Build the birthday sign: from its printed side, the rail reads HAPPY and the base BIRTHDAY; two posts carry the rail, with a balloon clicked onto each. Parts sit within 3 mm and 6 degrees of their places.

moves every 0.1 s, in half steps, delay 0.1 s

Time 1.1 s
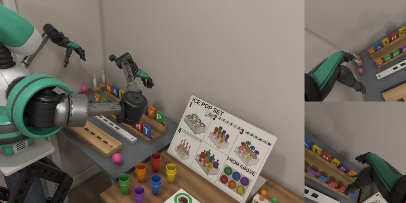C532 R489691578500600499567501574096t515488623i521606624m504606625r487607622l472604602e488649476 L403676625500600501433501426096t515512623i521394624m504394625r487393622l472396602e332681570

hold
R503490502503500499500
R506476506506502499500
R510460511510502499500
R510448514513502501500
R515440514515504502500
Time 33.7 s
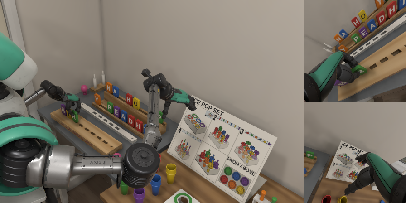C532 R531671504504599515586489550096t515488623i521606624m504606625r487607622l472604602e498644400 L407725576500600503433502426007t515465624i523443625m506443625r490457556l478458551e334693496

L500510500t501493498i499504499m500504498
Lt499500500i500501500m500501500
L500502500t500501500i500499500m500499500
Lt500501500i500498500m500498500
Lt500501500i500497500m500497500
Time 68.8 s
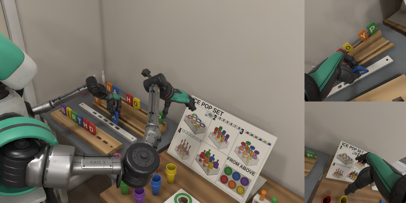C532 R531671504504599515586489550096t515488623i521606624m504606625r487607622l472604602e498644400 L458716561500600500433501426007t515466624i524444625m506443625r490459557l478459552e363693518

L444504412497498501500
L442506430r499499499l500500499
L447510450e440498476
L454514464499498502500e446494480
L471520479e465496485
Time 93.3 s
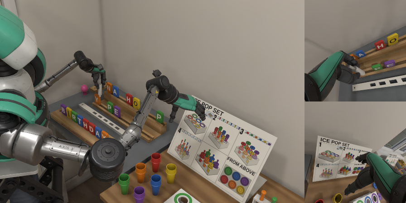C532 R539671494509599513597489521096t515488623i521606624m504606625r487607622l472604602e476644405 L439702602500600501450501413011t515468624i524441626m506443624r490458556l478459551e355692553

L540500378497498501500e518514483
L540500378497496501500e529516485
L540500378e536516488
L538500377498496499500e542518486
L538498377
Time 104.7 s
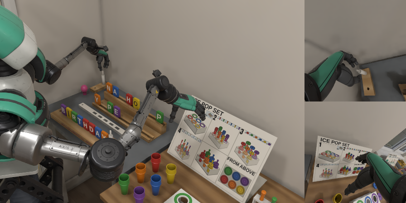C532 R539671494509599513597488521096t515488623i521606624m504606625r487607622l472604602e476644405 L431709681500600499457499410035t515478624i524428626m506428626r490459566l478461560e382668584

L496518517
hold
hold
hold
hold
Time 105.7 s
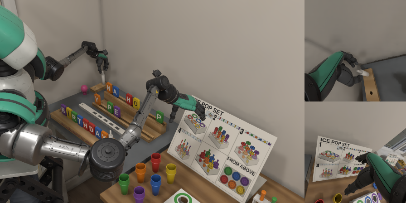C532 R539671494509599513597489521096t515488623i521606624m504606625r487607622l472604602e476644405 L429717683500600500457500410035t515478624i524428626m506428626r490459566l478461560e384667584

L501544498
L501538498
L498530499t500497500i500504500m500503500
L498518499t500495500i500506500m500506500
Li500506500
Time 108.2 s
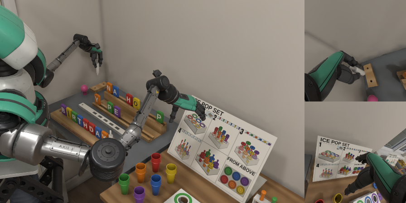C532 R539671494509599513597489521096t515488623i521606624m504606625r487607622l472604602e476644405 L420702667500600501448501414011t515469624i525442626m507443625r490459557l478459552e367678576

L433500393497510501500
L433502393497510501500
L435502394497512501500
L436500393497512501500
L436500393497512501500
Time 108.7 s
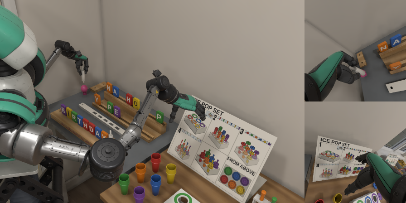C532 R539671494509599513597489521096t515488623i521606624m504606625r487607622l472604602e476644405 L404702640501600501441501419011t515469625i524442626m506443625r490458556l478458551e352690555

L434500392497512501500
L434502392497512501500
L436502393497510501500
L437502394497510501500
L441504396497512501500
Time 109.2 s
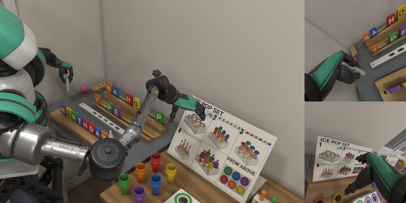C532 R539671494509599513597489521096t515488623i521606624m504606625r487607622l472604602e476644405 L388702613500600501434501425011t515469625i524442626m506443625r490458556l478458551e341694528

L453526413497510501500e469480400
L469552440497508501500e460468413
L487564468t503482495m500507497r500499500e461466442
L497560486e468472468
L500546496e478480486
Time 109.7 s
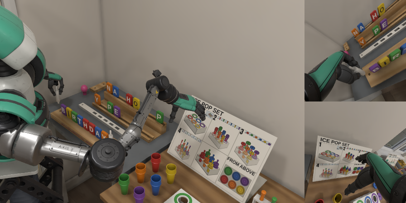C532 R539671494509599513597489521096t515488623i521606624m504606625r487607622l472604602e476644405 L382713600500600500429500429011t515469625i524442626m507443626r490458556l478458551e333687510

L500532500e485486493
L500514500
hold
hold
hold
hold
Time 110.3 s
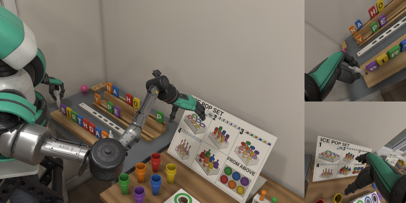C532 R539671494509599513597489521096t515488623i521606624m504606625r487607622l472604602e476644405 L382717600500600500429500429011t515469625i524442626m507443626r490457556l478458551e331686509

L499508497499502497500e493494496
L500514496500500496500e490488489
L499518497500500496500e488486490
L501518498e489488495
L500516500e486488500
L499510502e483488504
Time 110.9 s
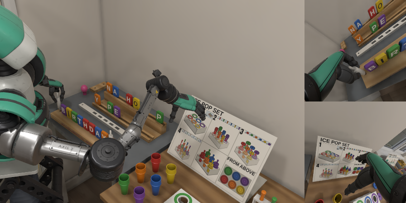C532 R539671494509599513597489521096t515488623i521606624m504606625r487607622l472604602e476644405 L382721599503600500429502430011t515469625i524442626m507443626r490457556l478458551e328683507

L498506503e482486505
L499508502e484488506
L500508500e485486505
L500510500e486486503
L500506500e486486503
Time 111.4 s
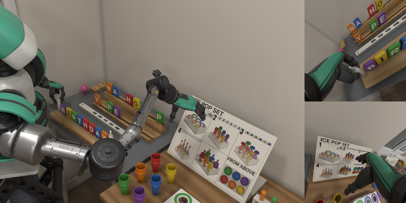C532 R539671494509599513597489521096t515488623i521606624m504606625r487607622l472604602e476644405 L382723600502600500429502430011t515469625i524442626m507443626r490457556l478458551e324679509

L500506500e486486503
Le491492504
hold
hold
hold
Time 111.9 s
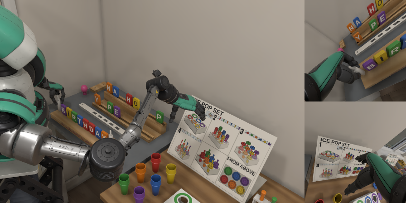C532 R539671494509599513597489521096t515488623i521606624m504606625r487607622l472604602e476644405 L382724600503600500429502430011t515469625i524442626m507443626r490457556l478458551e322677510

L500506500e494494501
L500512500t502487496i499507498m499505498e492492502
L500510500t501495499i500503499m500502499e492492502
L500504500t500501500i500499500m500499500
Lt500501500
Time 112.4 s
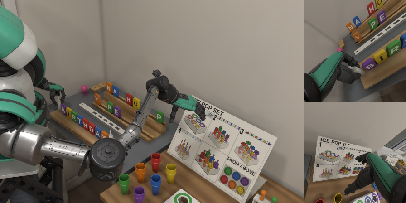C532 R539671494509599513597489521096t515488623i521606624m504606625r487607622l472604602e476644405 L382726600503600500429502430013t515470625i525441626m507443626r490457556l478458551e321676510

Lt500502500i499498500m500498500
Lt500502500i499498500m500497500
Lt500505500i500493500m500492500r500501501l500501501
Lt500509499i500488499m500488499r500501504l500500503
Lt500507499m500489499l500501503
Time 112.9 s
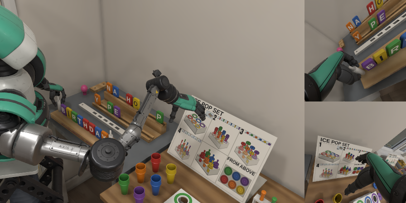C532 R539671494509599513597489521096t515488623i521606624m504606625r487607622l472604602e476644405 L382726600503600500429502430027t515476625i524434626m507434625r490458558l478459552e321676510

Lt500503500m500494500r500501507l501502506
Li500498500
Lt500499500r500501505l500500503
L500496500t500499500r500500502l500500502
L500482500i500501500e487486506
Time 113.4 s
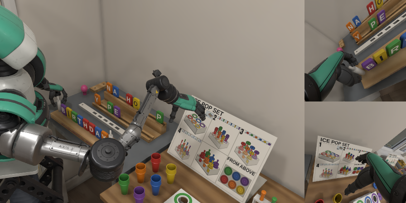C532 R539671494509599513597489521096t515488623i521606624m504606625r487607622l472604602e476644405 L382726600503600500429502430036t515479624i524428625m507428625r490460565l478460558e321676510

L500464500r500500501e480478509
L500446500
L503436499t500502500i500497500m500497500
L518434497502506501500t500503500i500496500m500496500
L539440491500512500500
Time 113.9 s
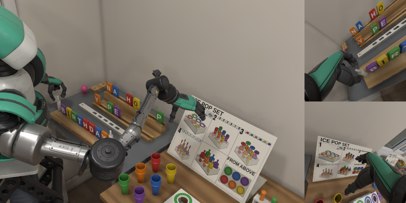C532 R539671494509599513597489521096t515488623i521606624m504606625r487607622l472604602e476644405 L382715599503600500429502430037t515479625i524427625m507427625r490460566l478461559e318672512

L575462483500520500500
L604486478500530500500
L619500474500550500500e525530587
L616500474498566499500e537534599
L599498478498580499500e537518609
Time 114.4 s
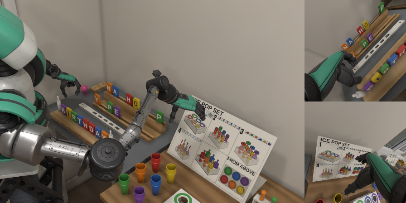C532 R539671494509599513597489521096t515488623i521606624m504606625r487607622l472604602e476644405 L407708594502600500409502459042t515481625i524424625m507424625r490460566l478461559e321676532

L582498483498590499500e534498614
L565500487500594500500
L557500489498594499500
L551498487498594499500
L547498490499594497500
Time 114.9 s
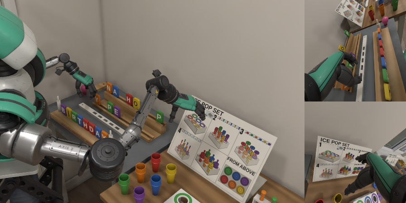C532 R539671494509599513597488521096t515488623i521606624m504606625r487607622l472604602e476644405 L424708590500600499407500537042t515481625i524424625m507424625r490460566l478461559e332673560

L544498490499594497500
L544500490498592499500
L542500489500592500500
L541500491501592498500
L536498492499582497500
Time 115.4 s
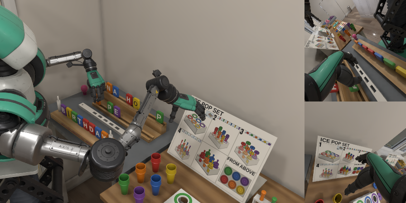C532 R539671494509599513597488521096t515488623i521606624m504606625r487607622l472604602e476644405 L435708587499600499464500593042t515481625i524424625m507424625r490460566l478461559e352662583

L531498492499570497500
L527500491498564499500e574462533
L526506493500566500500
L528508494501568498500
L530520490499568497500e578532493
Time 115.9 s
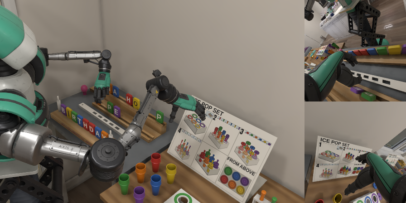C532 R539671494509599513597488521096t515488623i521606624m504606625r487607622l472604602e476644405 L442709586499600500523500597042t515481625i524424625m507424625r490460566l478461559e372658589

L527534491501566498500e574516495
L520550494500556500500e559502497
L510558495500540500500e540500497
L501562498501526498500e523508493
L498562499501520498500e516518489
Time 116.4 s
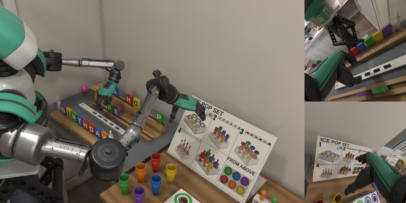C532 R539671494509599513597489521096t515488623i521606624m504606625r487607622l472604602e476644405 L446720585499600500560501580042t515481625i524424625m507424625r490460566l478461559e384659588

L498558499501516498500
L501548498500514500500
L500532500500510500500
L498516499
L498504499
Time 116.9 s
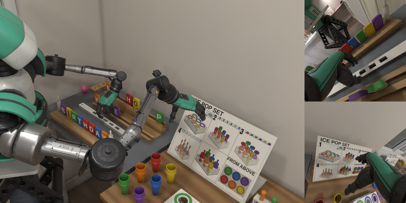C532 R539671494509599513597489521096t515488623i521606624m504606625r487607622l472604602e476644405 L446732585500600500570500572042t515481625i524424625m507424625r490460566l478461559e388664586

hold
hold
hold
L498514499t500502500i500499500m500499500
L497528501500498500500t500503500i500497500m500497500
L496538500t500503500
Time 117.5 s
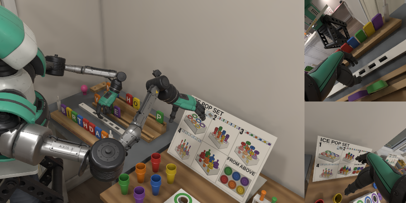C532 R539671494509599513597489521096t515488623i521606624m504606625r487607622l472604602e476644405 L446733585500600500569500572042t515482625i524424625m507424625r490460566l478461559e388664585

L497538501
L498534499
L501528498
L500516500
hold
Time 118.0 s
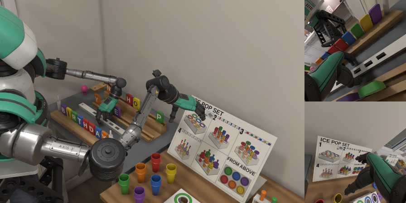C532 R539671494509599513597489521096t515488623i521606624m504606625r487607622l472604602e476644405 L445742585500600500569500573048t515484625i524422625m507421626r490460566l478461559e390668583

hold
Lt500496500i500503500m500503500
Lt500494500i500505500m500505500
Li500505500m500505500
Lt500495500i500505500m500505500
Lt500496500i500505500m500506500
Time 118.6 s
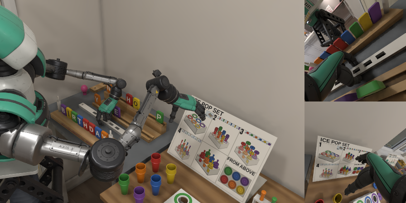C532 R539671494509599513597489521096t515488623i521606624m504606625r487607622l472604602e476644405 L445743585500600500569500573037t515479625i524427625m507426626r490460566l478461559e390668583

Lt500496500i500505500m500505500
Lt500501500i500505500m500506500
Lt500501500i500505500m500506500
Lt500498500i500501500m500501500
Lt501490498i499502499m500501499r500500499
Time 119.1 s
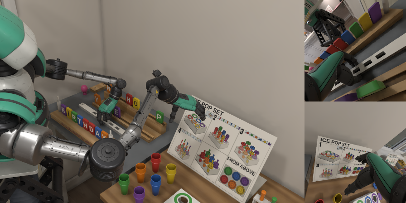C532 R539671494509599513597489521096t515488623i521606624m504606625r487607622l472604602e476644405 L445743585500600500569500572030t515479625i524433626m507434626r490460566l478461559e390668583

Lt501483497i499504499m499503498r500500497l501500497
Lt502481495i499507498m499507497
L498496499t501484496r500500497
L498484499t501484496i499509498m500509497r500500497l501499498
L500468500l501499498
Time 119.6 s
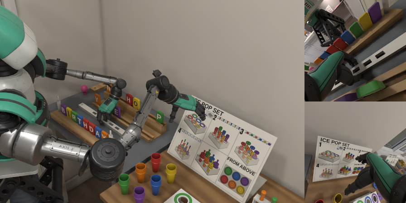C532 R539671494509599513597489521096t515488623i521606624m504606625r487607622l472604602e476644405 L445742585500600500569500572027t515474624i524432625m506432626r490460563l479461557e390668583

L502452501r500500497l500500498
L500438500r500500497l500500498
L500418500
L500398500r500499497l500499498e486450526
L500386500e486440529
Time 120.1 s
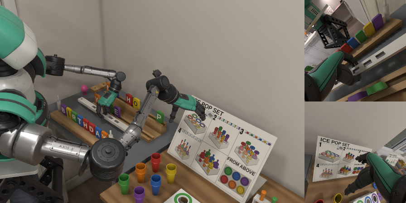C532 R539671494509599513597489521096t515488623i521606624m504606625r487607622l472604602e476644405 L445727585500600500569500572027t515475624i524433626m507433625r490460559l479460553e386660588

L493388493e483436527
L468412472r500499499l500499499e462440523
L444440450500498500500
L423472432
L417488426499496502500r499499499
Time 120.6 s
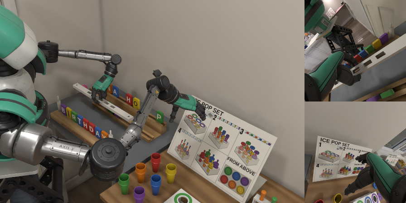C532 R539671494509599513597489521096t515488623i521606624m504606625r487607622l472604602e476644405 L438705578501600501569499573027t515475624i524433626m507433625r490458557l478458551e375644593

L416500427
L424506433
L451512454
L476514478
L493512496
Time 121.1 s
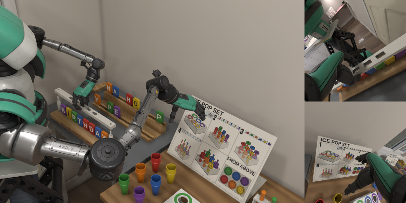C532 R539671493509599513597489521096t515488623i521606624m504606625r487607622l472604602e476644405 L421706563500600501568499574027t515475624i524433626m507433625r490458556l478458551e365632594

hold
hold
hold
hold
L502502501499498502500
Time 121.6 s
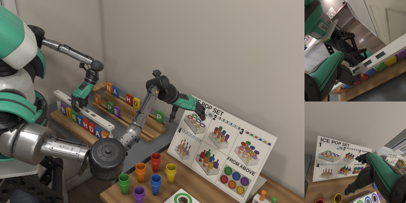C532 R539671494509599513597489521096t515488623i521606624m504606625r487607622l472604602e476644405 L420708563500600500567500574027t515475624i524433626m507433625r490458556l478458551e365632594

L502508504498496503500
L501510506
L501508503
hold
hold
